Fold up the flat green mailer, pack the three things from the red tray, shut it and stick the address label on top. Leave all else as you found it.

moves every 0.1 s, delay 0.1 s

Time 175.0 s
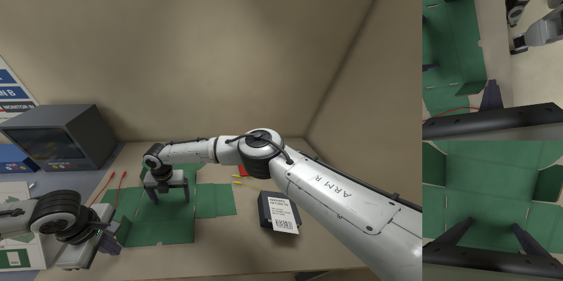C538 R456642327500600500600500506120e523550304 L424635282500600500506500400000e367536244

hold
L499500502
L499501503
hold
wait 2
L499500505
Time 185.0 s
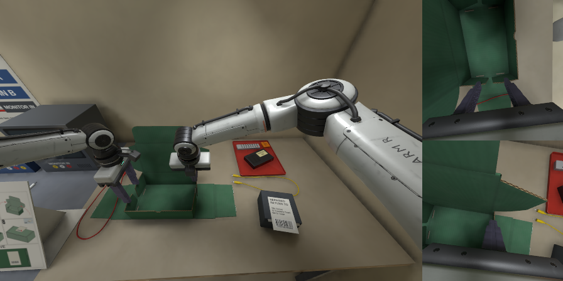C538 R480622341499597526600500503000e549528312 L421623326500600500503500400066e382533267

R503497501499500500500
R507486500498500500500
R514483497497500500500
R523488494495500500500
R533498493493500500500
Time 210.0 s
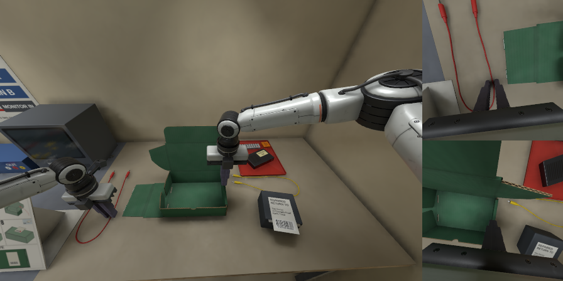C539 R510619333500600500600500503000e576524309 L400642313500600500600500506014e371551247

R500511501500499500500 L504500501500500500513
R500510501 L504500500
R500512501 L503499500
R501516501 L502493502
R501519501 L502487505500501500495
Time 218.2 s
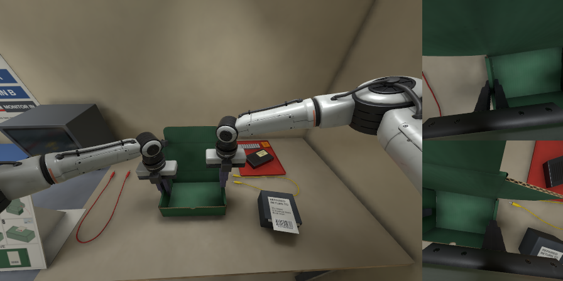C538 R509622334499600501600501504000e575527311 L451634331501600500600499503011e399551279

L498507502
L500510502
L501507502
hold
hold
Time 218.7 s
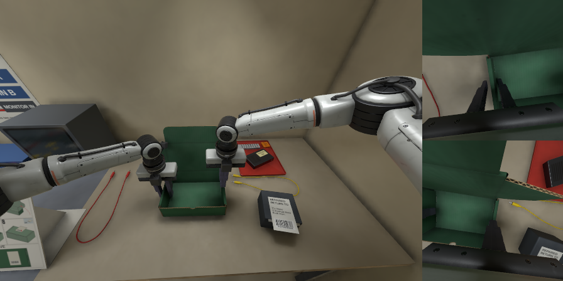C538 R509622334499600500600501504000e575527311 L451636331500600500600500504030e399552279

L500502502499500500477
hold
hold
hold
L497502501500500501500
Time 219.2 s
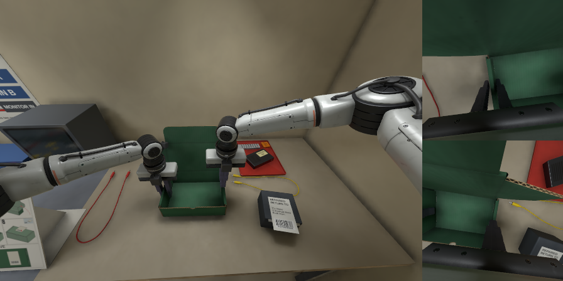C538 R509622334499600500600501504000e575527311 L452636331501600500600499503012e400552279

hold
hold
L499502501500500500497
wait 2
R501503499501500499500
R497488496502499500500e500487498
R485479491507497501500
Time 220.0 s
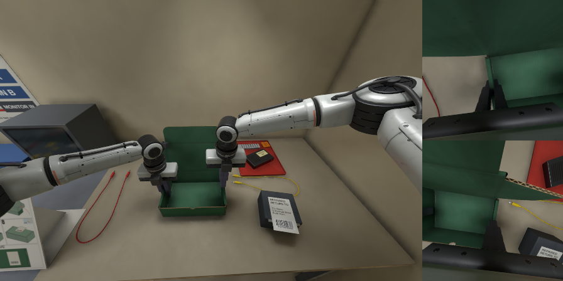C538 R509622333500600501600500504000e575526310 L451636330500600500600500503009e400552279

R475477486512495501500 L499502500
R466485482516493502500
R460491480519491503500
R457494482521490503500
R455496486521491504500e452491498
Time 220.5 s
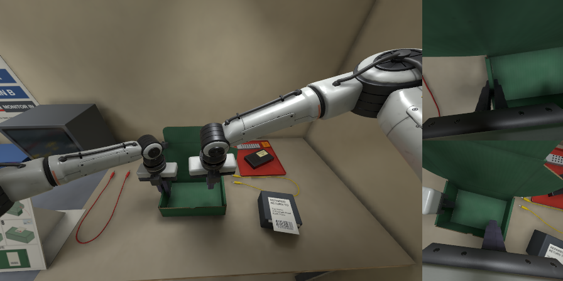C539 R492613324494596529599501517000e561515309 L451637330500600500600500503009e400552278

R453499491521491506500e450498497
R451502495520491506500e450507496
R451503496520491507500e450513494
R452504497519491507500e452516491
R458506498516493506500e460524492
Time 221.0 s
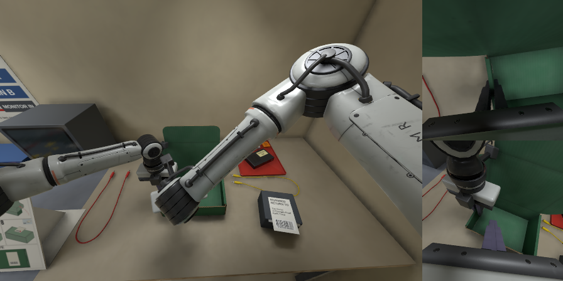C539 R468612320479578559595501533000e538517307 L451636330500600500600500503009e400552278

R466510498512495504500e474534497
R479513500506497502500e490537502
R490515501502499501500e500531504 L500503500
R497515501e501523502 L500505500
R500513500e503519502 L500507500
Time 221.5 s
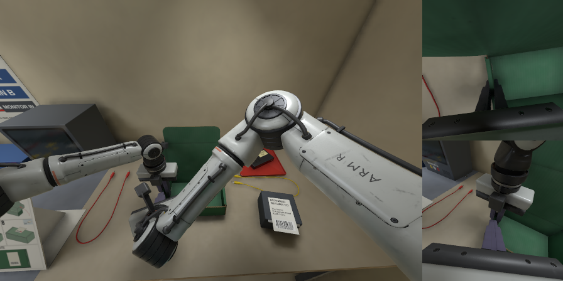C539 R452618319469565570592500540000e525533305 L451637330500600500600500503009e400552278

R501510501e504515503 L500509500
R502513501e505514502 L500510500500500500504
R502515500 L500510500
R502517499 L500511500
R502519499 L500512500
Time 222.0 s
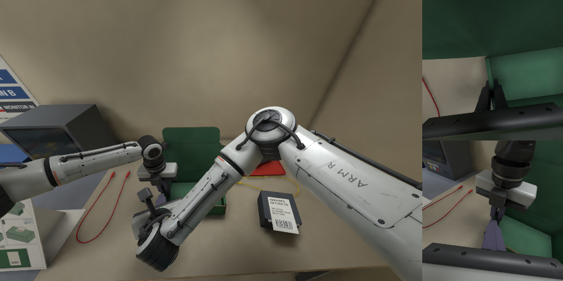C538 R452620320468562572592500540000e527540307 L450637331500600500600500503009e399552279

R503521500 L500512500
R503521500
hold
hold
R505507499 L499509500
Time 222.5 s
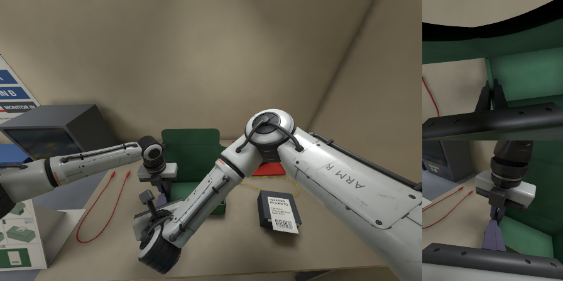C538 R452621320467560573592501540000e527541307 L450637332500600501600500503009e399553279

R508493499494499495510 L498507501
R517484498494498495506e517476506 L494505501
R525480498494497495509 L489504501
R535486496491496493500 L484504501
R543492494490496492510 L481503500
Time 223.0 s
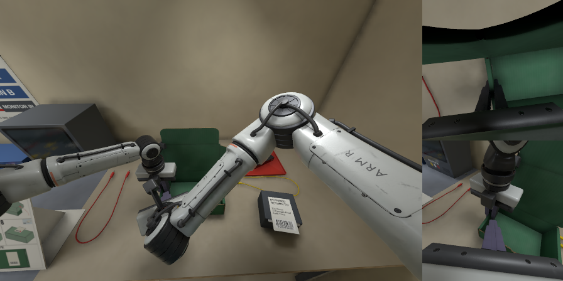C539 R459614318469568567590499543003e535532309 L449637331501600501600499503009e398552278

R547494494490495491500e546476504 L480503499499499501500
R549495493489495491517e549475500 L479503499
R549496493489495491500e549477496 L479503500
R549496493489495490522e548478492 L479503500
R549495494489495490500e548480488 L479503499
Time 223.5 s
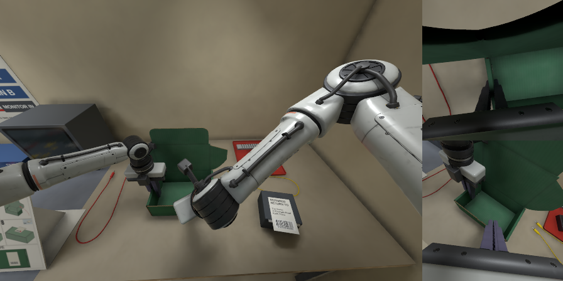C539 R487610314476585547584494553012e567517309 L438637331500600501600500503009e392552273

R549495493489495491507 L479503499
R549496493489495491500 L479503499499499500500
R549496493489495490505 L479503500e493496495
R549495493489495490500 L479503500e493497494
R549495493489495491505 L478503499e494500495
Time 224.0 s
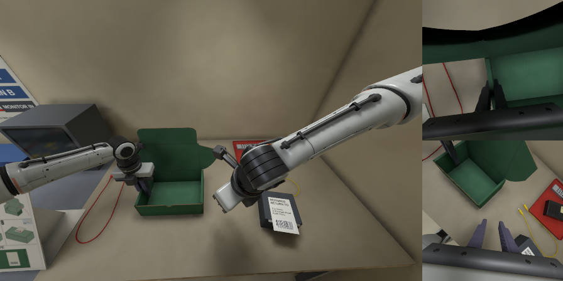C539 R512608310487595529578492562035e588512301 L428637331501600501600499504009e388550270

R549495493489495491500 L479503499
R545496493489495491500 L480503499499499501513
R528498496493497493500 L487503499
hold
hold
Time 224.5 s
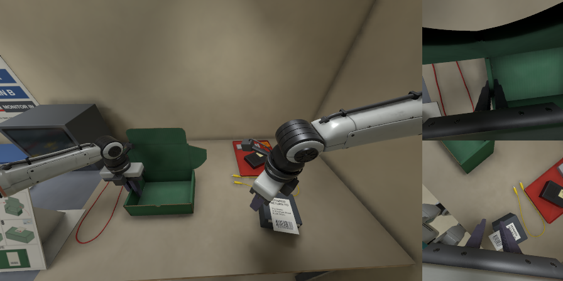C539 R535605306498599511571494571040e606513290 L419638331500600500600500504019e385550267

hold
hold
L500500501
R503500499 L500497501
R514500495498498500500e518512489 L500481500
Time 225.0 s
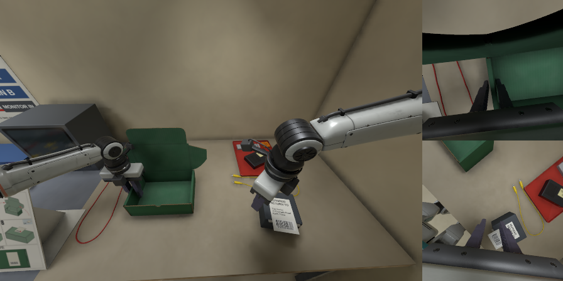C539 R535605306500599510571493570040e606513290 L419638331500600500600500505022e385550267

R526500491496497500500e530523480 L500464499
R530501489496496500500e531522475 L502457497
R528501490497496499500 L504460493500500500504
R524500492497497499500 L508468485
R520500493497498499500 L513475476499500500508
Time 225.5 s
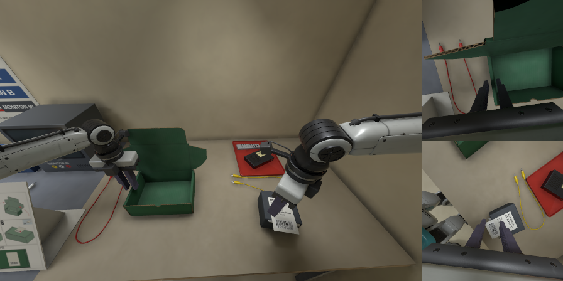C539 R547605302499600505566497575040e619521280 L420620330500600501600500505022e382543265

R517500495 L518481467
R514500496499499499500 L521486461500500499505e489492487
R512500497 L522489459e491493488
R512500497499499500500 L523488458499499500505e494494490
R512501496498498500500 L523488458e494494492
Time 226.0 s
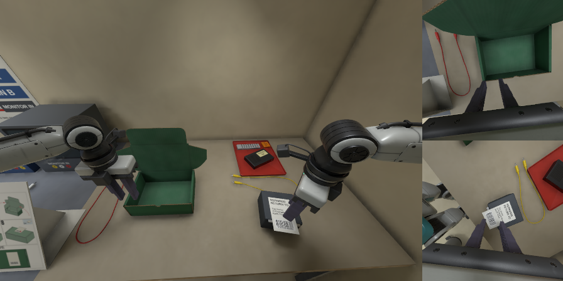C539 R557605299500600502564499576040e626527270 L430610311500600501600500504035e376538258

R512501496 L521489461e497493495
R507500498 L513494477e498498498
L504499492e500502500
Le500498500
hold
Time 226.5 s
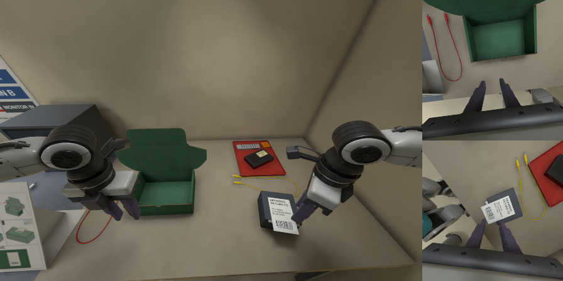C539 R561605298500600500563500578040e629530265 L438606296499600501600501505040e374536256

hold
hold
hold
L501500499
L501499499
L500499499
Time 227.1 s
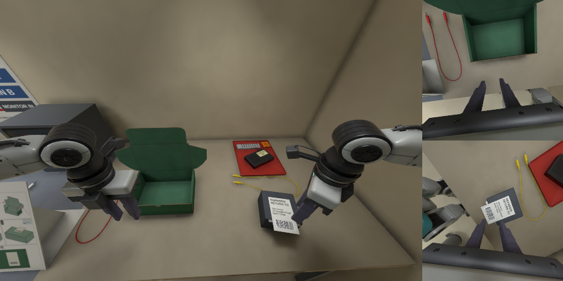C539 R561605298500600500563500578040e629530265 L438605295500600500600500505040e375535256

hold
hold
hold
B500500505
B501500515
R500500500 B502500527
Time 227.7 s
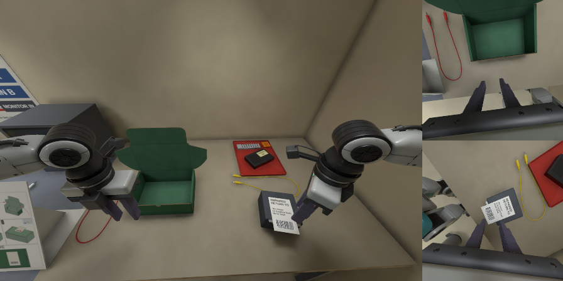C539 R561605298500600500563500578040e628530267 L438605295500600500600500505040e374535255

B502500539
B503500549
R499500500 L499500499 B503500557
R499500501 B503500563
B504500569
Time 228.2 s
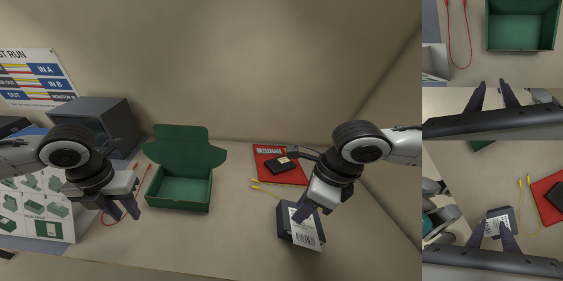C539 R561605298500600500563500578040e629530265 L438605295500600500600500505040e374535255

B505501573
B504501575
B504500575
B504500573
B504500568
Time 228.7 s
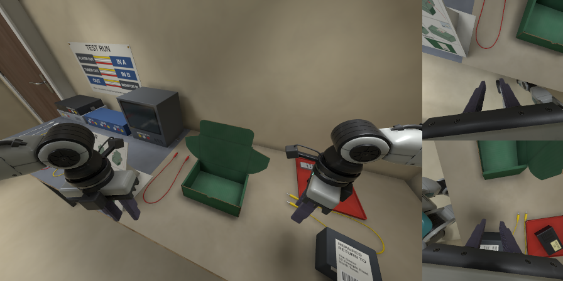C539 R561605298500600500563500578040e629530266 L438605295500600500600500505040e374535255

B503500563
B503500556
B503500547
B502500537
B502500527
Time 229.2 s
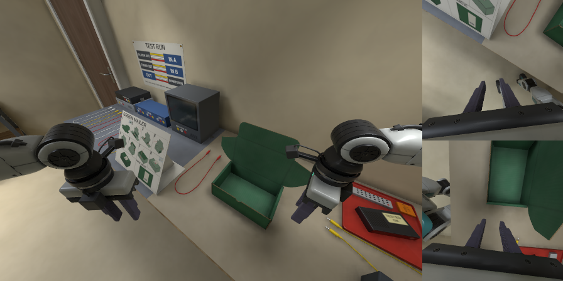C539 R561605298500600500563500578040e629530266 L438605295500600500600500505040e374535255

R501500499 L501500500 B501500515
L501500501
hold
hold
L500500500
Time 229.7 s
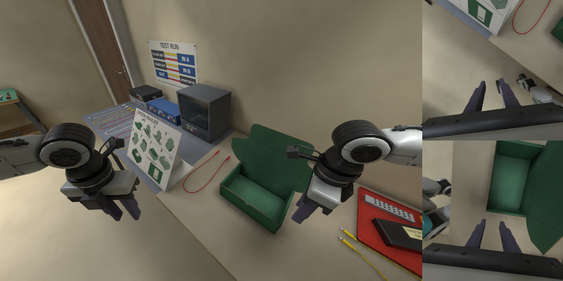C539 R561605298500600500563500578040e629530265 L438605295500600500600500505040e374535256

hold
hold
R522502491500500500506
R544505481500500500512
R551506477
R550506478500501500516e503541430
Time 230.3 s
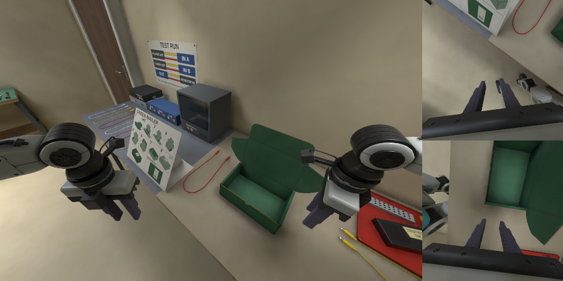C539 R571606294500600500563500578040e634540251 L438605295500600500600500505040e375535256

R550507483e496527438
R552507488499500497500e494514451
R554506495499499496500e495500466
R555505503499498496500e498492478
R555506508499498495500e499494490
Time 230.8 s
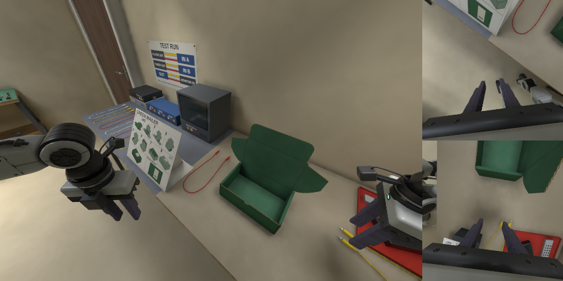C539 R599610286501600500563500577056e632553220 L438605295500600500600500505040e374535256

R555506510500498495500e499497496
R555505511500498495500e500498500
R556505511500498495500e501498504
R555506512500498495500e502496506
R555506511500498495500e503494509
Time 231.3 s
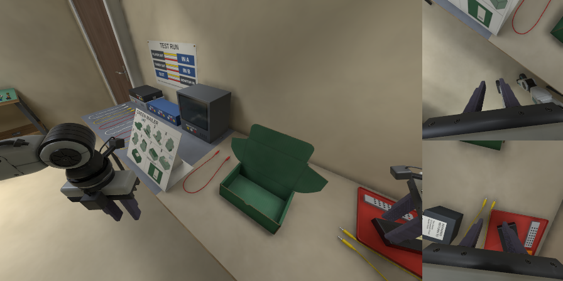C539 R632613292508600498560496580056e632551218 L438605295500600500600500505040e374535256

R555505511500498495500e503495511
R555505511500498495500e503496514
R555505512500498495500e504493519
R554506511500498496500e504493521
R552508511500498496500e503493522
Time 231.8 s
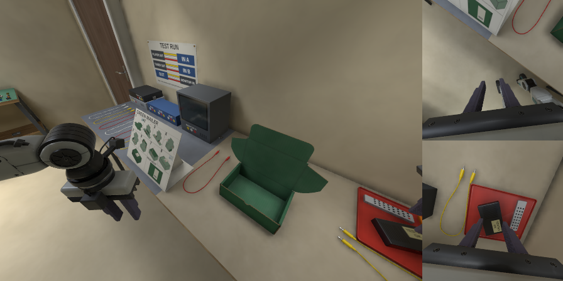C539 R660616297515599497557494582056e634548225 L438605295500600500600500505040e374535256

R549511510e502494524
R544515509500499497500
R540518508
R538519508
R536517507501500499500
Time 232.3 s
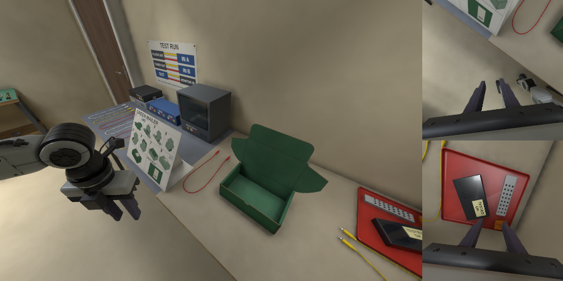C539 R685623301518598496555493583056e635544240 L438605295500600500600500505040e374535256

R524509506
R510501504501500498500
hold
hold
R501506500500500500507
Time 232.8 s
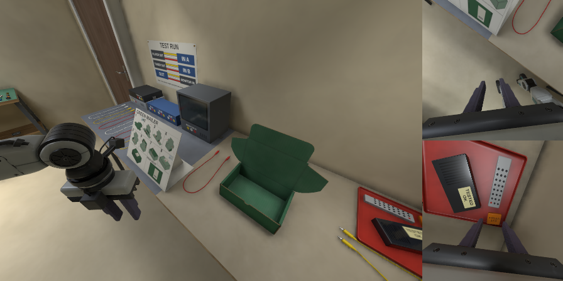C539 R695628303519598497555492583056e634541251 L438605295500600500600500505040e375535256

R502511499500500500513
R503512499
R503512499500500500514
R502513499
R501513499
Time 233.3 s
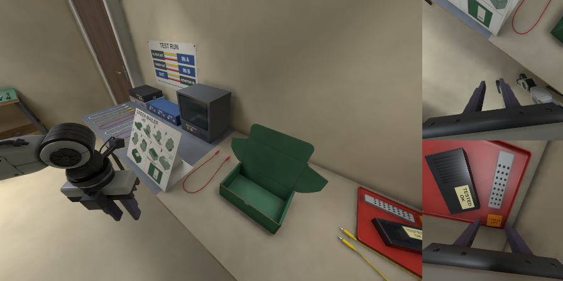C539 R696634302519598497555492583070e632541257 L438605295500600500600500505040e375535256

R501514499
R501513500
R500508500e498506502
hold
hold
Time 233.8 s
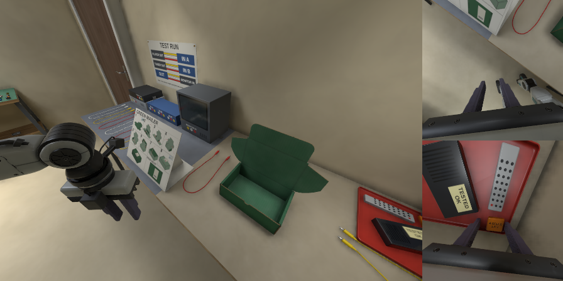C539 R696639302519598497555492583069e631542260 L438605295500600500600500505040e375535256

R500500501500500500460
R500500501500500500460
R500500500500500500460
hold
R500500500500500500460
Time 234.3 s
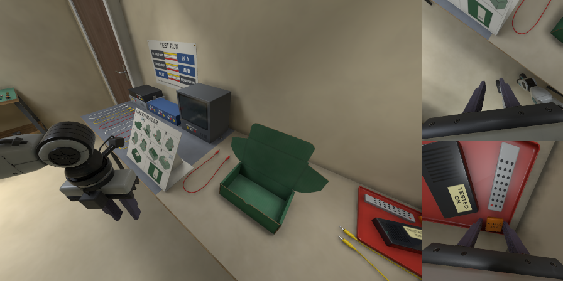C539 R696639302519598497555492583049e631542260 L438604295500600500600500505040e375535256

R500500500500500500490
R500500500500500500490
R500500500500500500490
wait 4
R495487498
R489474497e510492465
R479470496
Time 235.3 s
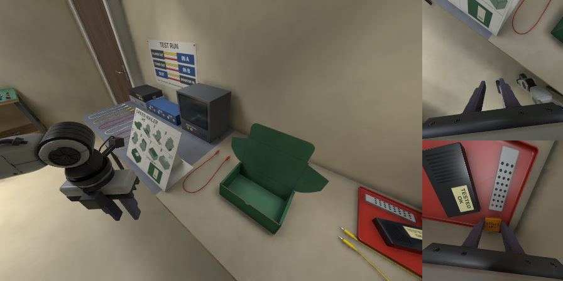C539 R695635302519598497555492583047e632541256 L438605295500600500600500505040e374535255

R470472495
R463474495500501500500
R456477494
R452482493499501501500e501488475
R451488492499502501500
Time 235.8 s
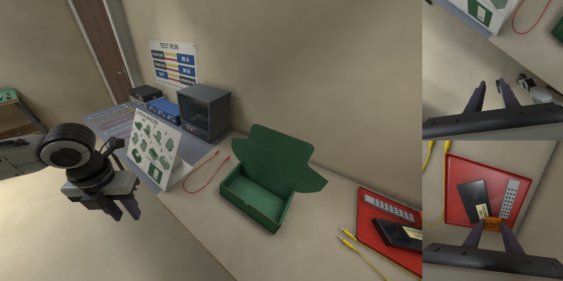C539 R676621299520598498556490582047e635543233 L438605295500600500600500505040e374535256

R448494491
R447497490499501502500
R447499489499501502500e498500488
R447499490499501502500e499500491
R447499490499501502500e499500495
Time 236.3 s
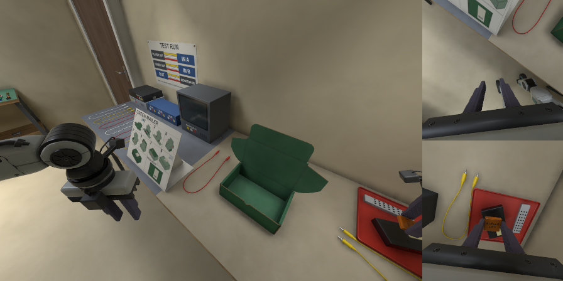C539 R648618294520598497558490581047e634539222 L438605295500600500600500505040e375535256

R447499489499502501500e500499497
R447499489e500500502
R447498489498501502500e502500507
R446498489498501502500e502500513
R446499489499501501500e502501518
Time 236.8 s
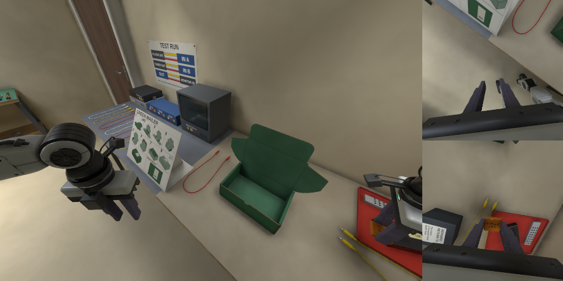C539 R619616289520598497560490579047e634539222 L438605295500600500600500505040e375535256

R447499490499501501500e503500524
R448499492e503499533
R451499500499501501500e500500545
R453499509499501501500
R456500520499501501500
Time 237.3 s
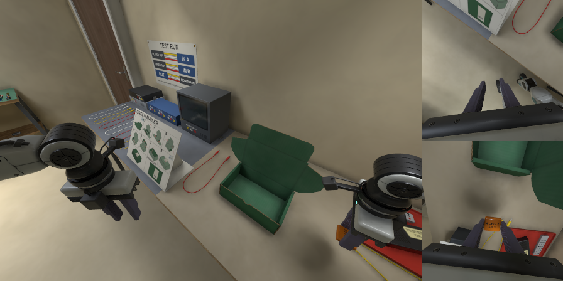C539 R591615287520598496562490578047e635539239 L438605295500600500600500505040e375535256

R459501529
R460500532
R461500533
R462501533
R464503532e471498543
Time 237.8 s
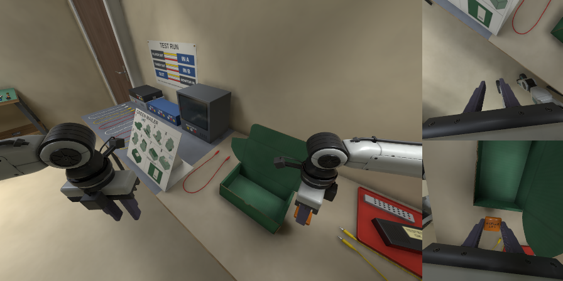C539 R566615305520598495562492578047e621539279 L438605295500600500600500505040e375535256

R467504531e471498536
R472505528e473500529
R483504516
R495501505
hold
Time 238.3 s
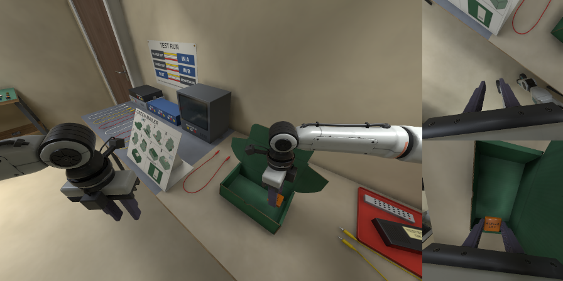C539 R554617316519598495562492578047e610539292 L438605295500600500600500505040e375535256

hold
R501517501
R502534501
R502539500
R501537501
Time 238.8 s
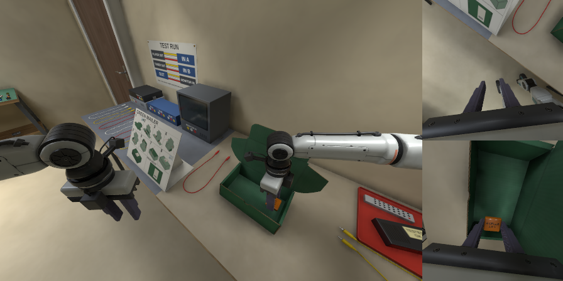C539 R555627317519598495562492578047e610542292 L438605295500600500600500505040e375535256

R500532500
R500525500500500500510
R500513500
hold
R500500500
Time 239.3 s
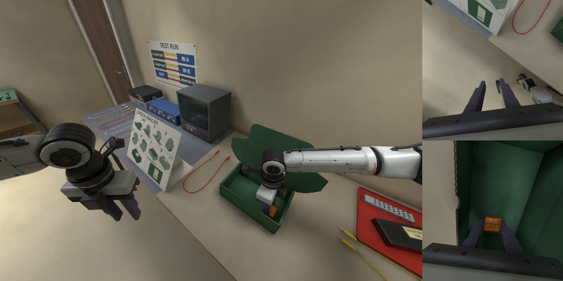C539 R555640317519598495562492578049e607548294 L438605295500600500600500505040e374535256

hold
hold
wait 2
R500478500502501506500e514487489
R501457499503501512500
R504452494503500512500
